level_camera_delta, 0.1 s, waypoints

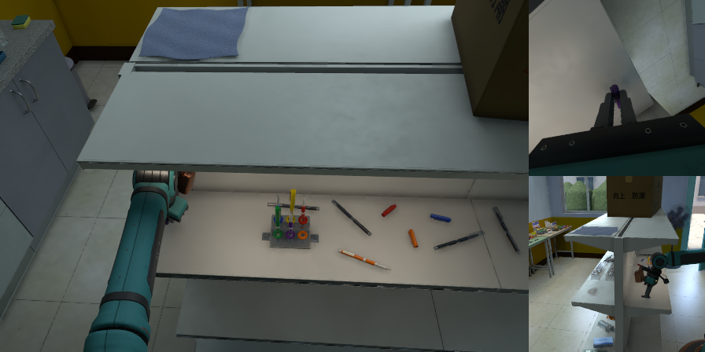R -292 875 647, -11 96 26, -90 -21 39, 12. Base. Camera 923, -3 74 67, 100 4 0

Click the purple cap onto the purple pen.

R519485483485545543488 B500500500
